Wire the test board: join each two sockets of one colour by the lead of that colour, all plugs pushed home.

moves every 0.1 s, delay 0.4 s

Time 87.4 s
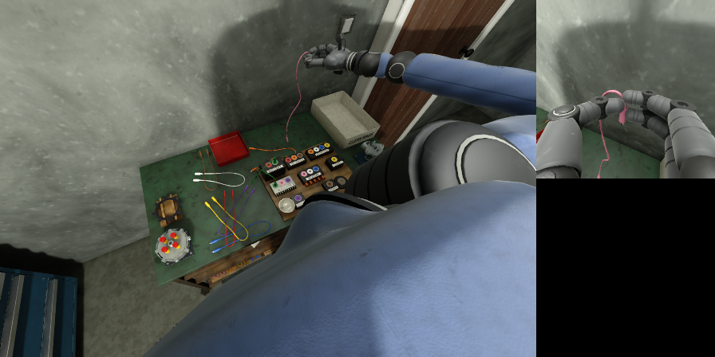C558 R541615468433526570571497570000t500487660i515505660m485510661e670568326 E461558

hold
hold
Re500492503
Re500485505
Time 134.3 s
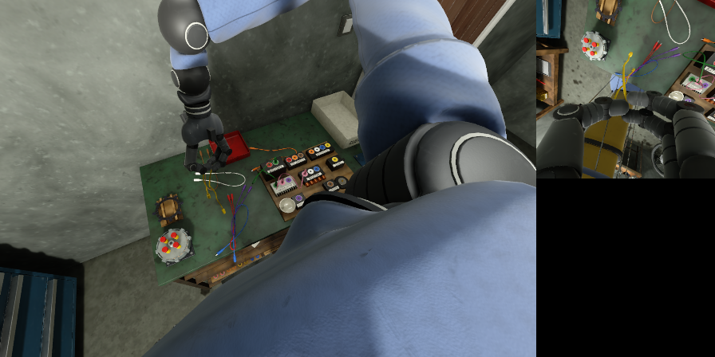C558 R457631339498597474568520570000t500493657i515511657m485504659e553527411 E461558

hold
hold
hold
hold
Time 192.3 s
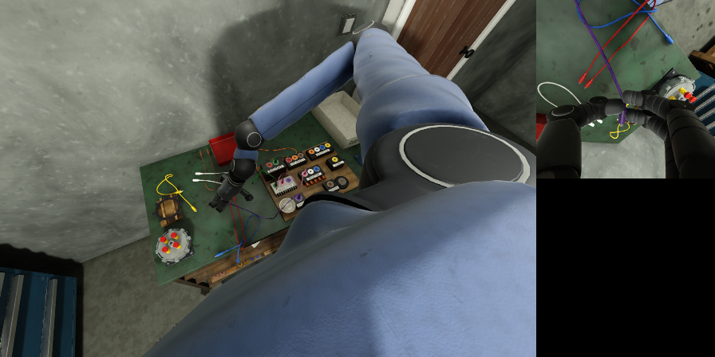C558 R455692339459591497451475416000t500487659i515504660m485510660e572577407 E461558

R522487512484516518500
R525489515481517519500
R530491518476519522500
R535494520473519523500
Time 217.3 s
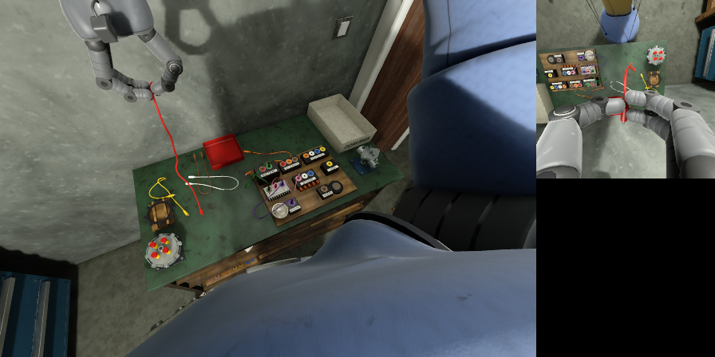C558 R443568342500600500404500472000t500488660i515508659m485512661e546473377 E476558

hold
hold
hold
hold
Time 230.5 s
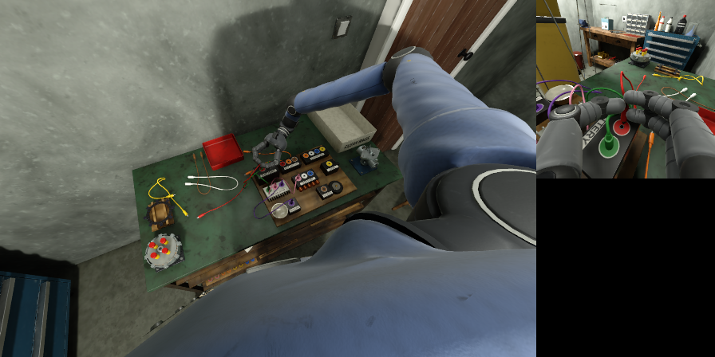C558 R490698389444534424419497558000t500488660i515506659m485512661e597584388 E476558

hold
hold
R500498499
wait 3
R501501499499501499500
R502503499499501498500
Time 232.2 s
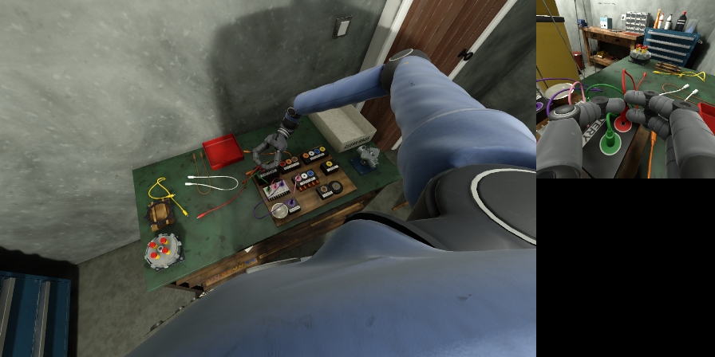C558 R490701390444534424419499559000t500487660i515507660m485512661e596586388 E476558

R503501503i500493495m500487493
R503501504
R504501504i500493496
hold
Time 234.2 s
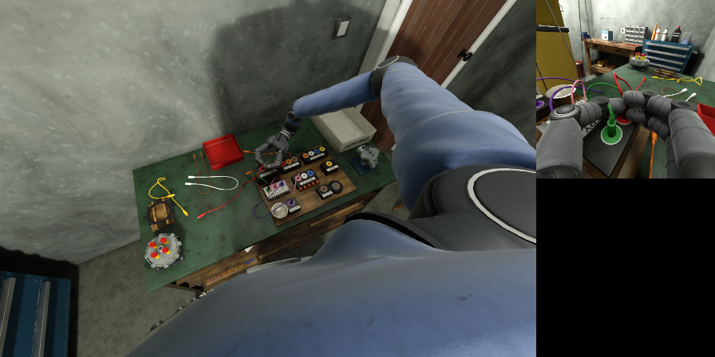C558 R491703393442524422419498559000t500488661i515505658m485512662e590590389 E476558

R500505499
R500501498t500522483
Rt500515488i500494496m500486491
R499500498t500501495i500506500m500498495
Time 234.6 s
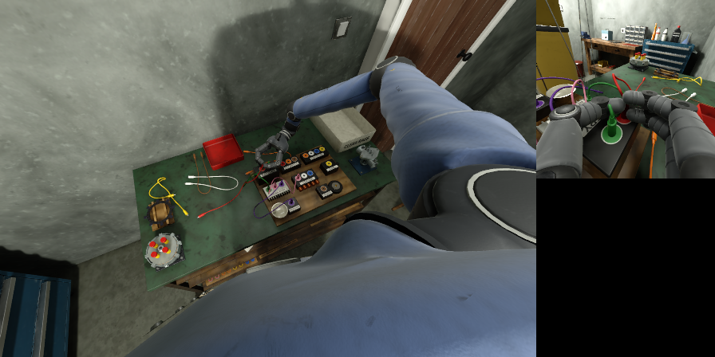C558 R491703393442524422419498559000t500488661i515505658m485512662e590591390 E476558

Rt500491499i500514502m500507497
Rt500490500i500515503m500509499
Rt500490501i500513503m500509501
Rt500494499i500505501m500504501
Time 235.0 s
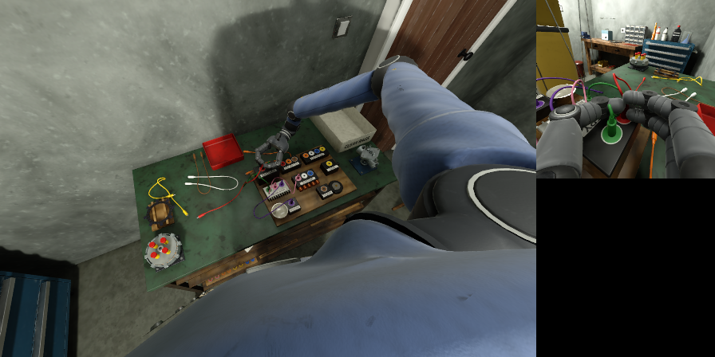C558 R492702392442525422419499559000t500488661i515505658m485512662e591590389 E476558

Ri500501500
Ri500499500
hold
hold
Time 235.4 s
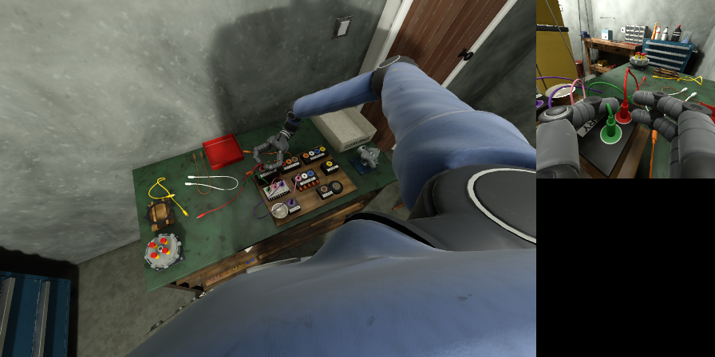C558 R492703392443525422419499559021t500477660i515521660m485520660e591590388 E476558

Rt500501500
Rt500502500
hold
Rt500502500
R501498499t500499500i500501500m500501500
R503492502t500499500
R504484505
R504479505
R504478503t500496500i500504500m500504500
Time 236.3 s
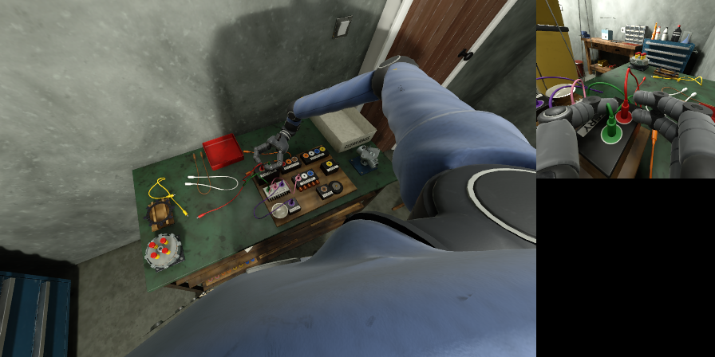C558 R492703391442525422419499559020t500478658i515520660m485521660e591590388 E476558

R503477503t500486501i500513500m500512500
R502477503t500481506i500520511m500520511
R503479504t500483512i500514510m500514510
R505480506t500490511i500507508m500508508
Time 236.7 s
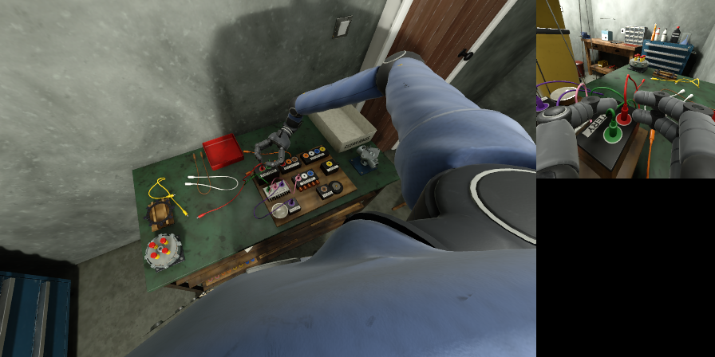C558 R493698393442525422419498559023t500476659i515521660m485521660e594586388 E476558

R507481508t500497507i500505505m500505505
R508484510t500499503
R508486510t500500501
R507490508t500501500
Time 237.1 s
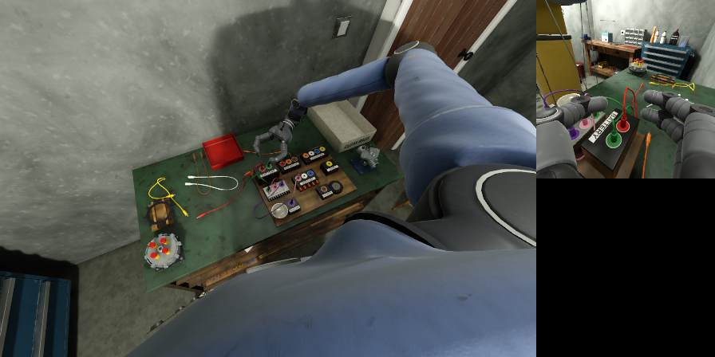C558 R495688396442525422419498559058t500458665i515539669m485539669e598580389 E476558

R503494504
R500497500t500500499
hold
hold
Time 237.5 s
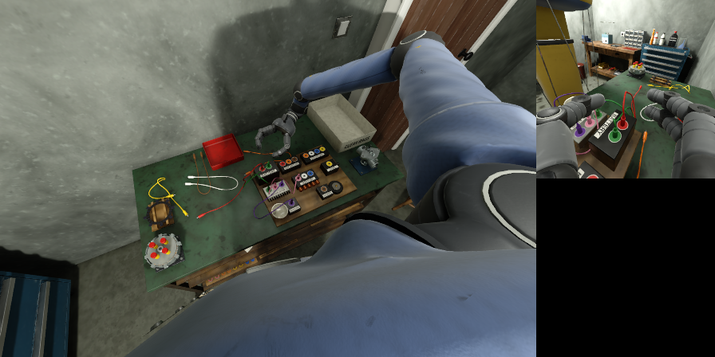C558 R499681400442525422419499559067t500454673i515544673m485544673e598575389 E476558

R489499490507499501500t500503497i500496494m500496494
R477500481516496503500t500509491i500488486m500488486e509491497
R467499473526493504500t500512488i500488488m500488488e510480500
R461498470533490504500t500509490i500490492m500490492
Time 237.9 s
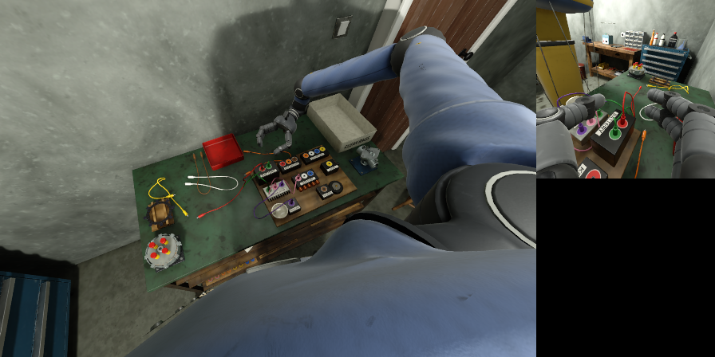C558 R500680402442525422419498559066t500455672i515544674m485544674e598573390 E476558

R461498469537486503500t500505495i500491498m500491498
R463498470538482502500t500502498i500494499m500494499
R464498472537479500500t500503500i500495500m500495500e471463512
R466499474536477499500t500506500i500496500m500496500e460461515
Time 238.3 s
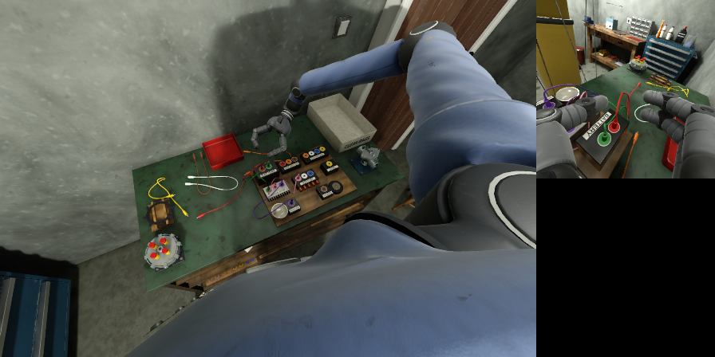C558 R491681395446540426416483552047t500463664i515533662m485533662e602569389 E476558

R466499473534474498500t500506500
R467499473532471496500
R468501472529469494500t500504500e434492512
R466500472526467493500t500502499i500497499m500497499e435517509
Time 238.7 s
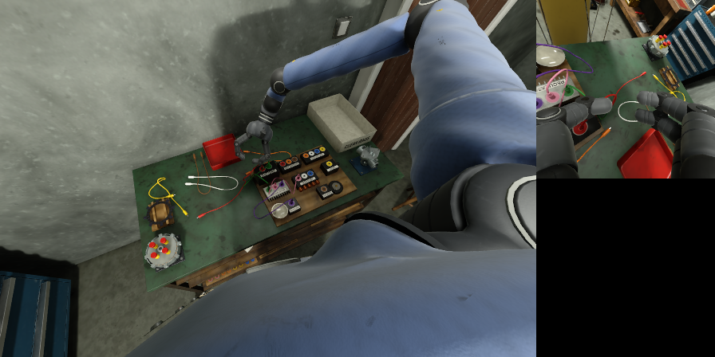C558 R475682383461574446409460510034t500469658i515525660m485525660e596554393 E476558

R466502472522465492500t500501500i500499500m500499500
R465503471519463492500t500503498i500497499m500497499
R463505471513462495500t500501500i500501500m500501500
R463508470507461497500
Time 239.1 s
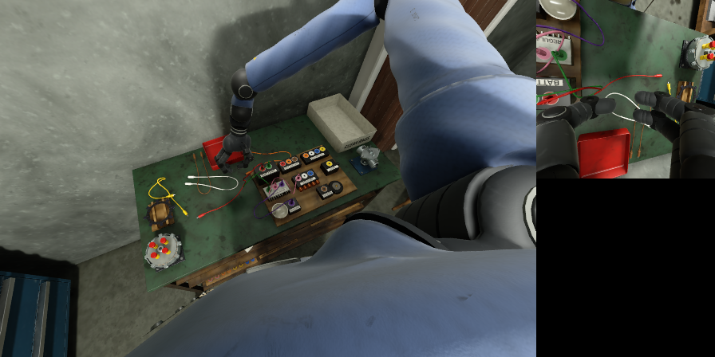C558 R462683372483595475416472452025t500475659i515522660m485522660e570543399 E476558

R464513470503460499500t500499501
R465518472501461500500
R467525473500463500500
R468532475500465500500
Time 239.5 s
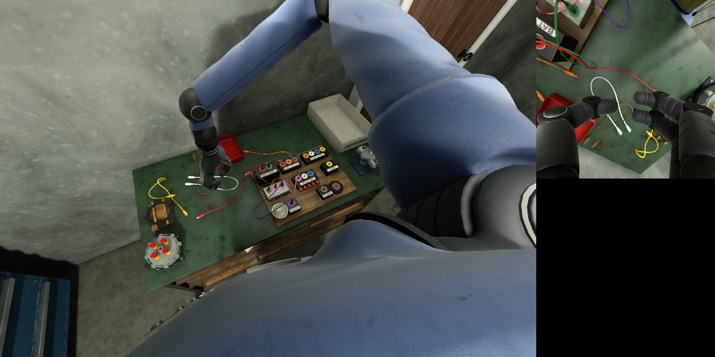C558 R449685362498600497449496414020t500477658i515520659m485520659e534543399 E476558

R471538477500469500500
R476539481500474501500e491566493
R483534486500485501500
R490529490501493501500
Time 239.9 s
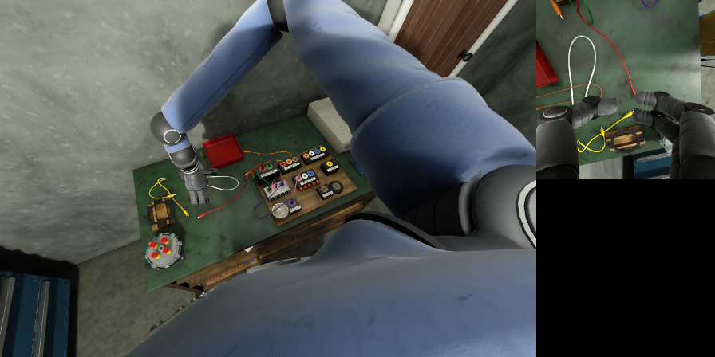C558 R434692351500600500508500400022t500477658i515522660m485522660e510547394 E476558

R494514494501498501500
hold
hold
hold
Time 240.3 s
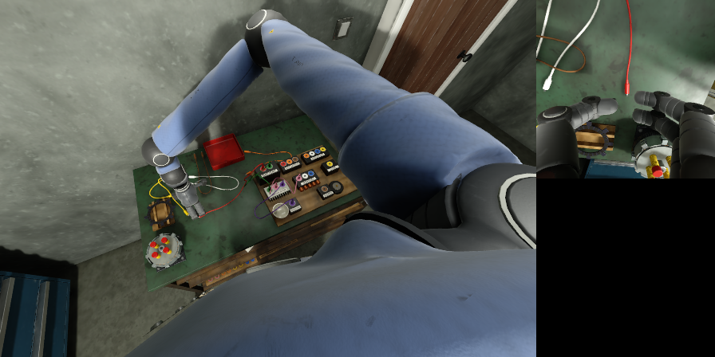C558 R423708342501600499548499413022t500477658i515522660m485522660e501567390 E476558

hold
hold
hold
hold
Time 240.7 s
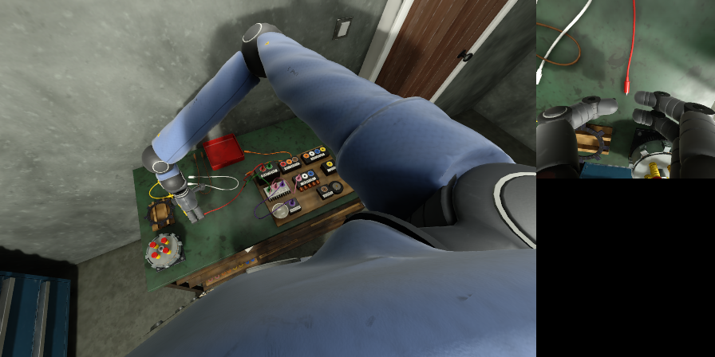C558 R420714340500600500552500415022t500477658i515522660m485522660e499571388 E476558

R499499500
hold
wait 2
R506509501
R513519504500499500500
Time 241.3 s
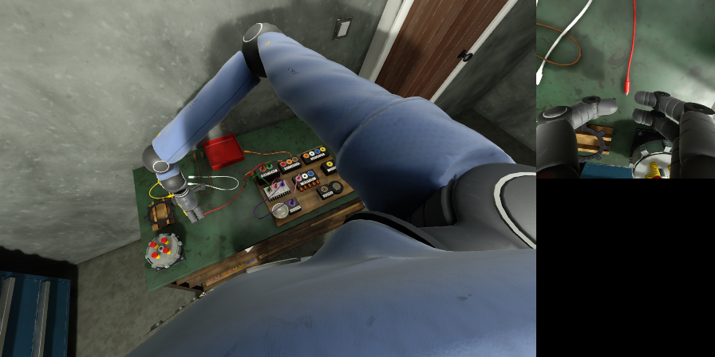C558 R420714340500600500552500414022t500477658i515522660m485522660e499571388 E476558

R514527505500498500500
R512530504e506518499
R507526501
R502519500
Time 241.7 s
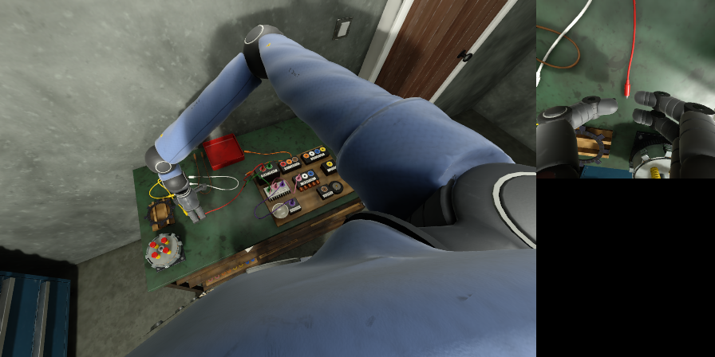C558 R422717341500600500552500414022t500477658i515522660m485522660e500572389 E476558

R500514499
R500509499
hold
Ri500500501m500500501
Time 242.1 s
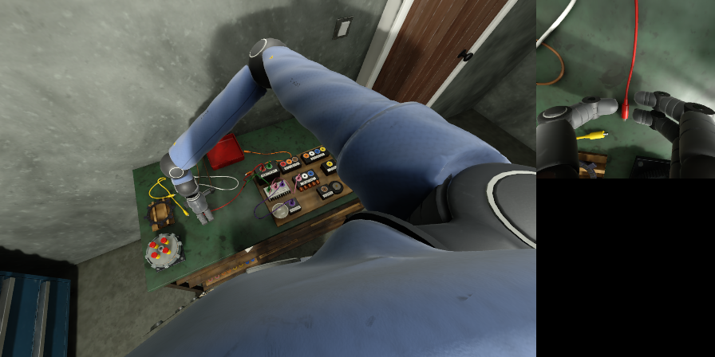C558 R426729343500600499553499415022t500477658i515522660m485522660e502579388 E476558

Rt500500501
hold
Ri500500502
Rm500501502
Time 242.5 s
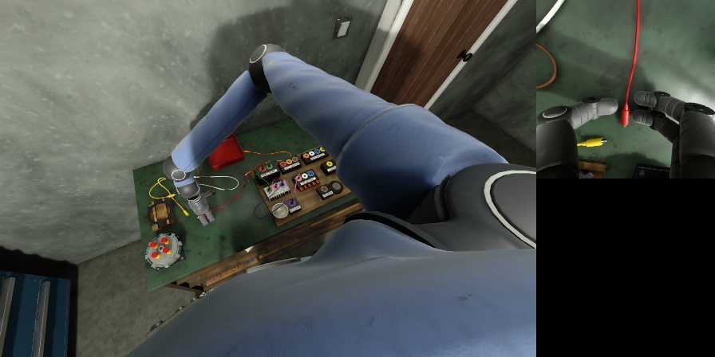C558 R426732343500600500553500415022t500477658i515521659m485521659e502582388 E476558

Rt500500502
R500501498i500501502
R500500497t500504501i500497501m500497501
R500502496t500504498i500497499m500497499
R500504497t500509496i500493497m500493497
R500504498t500511494i500491496m500490496
Rm500492497
Rt500506497i500494498m500494498
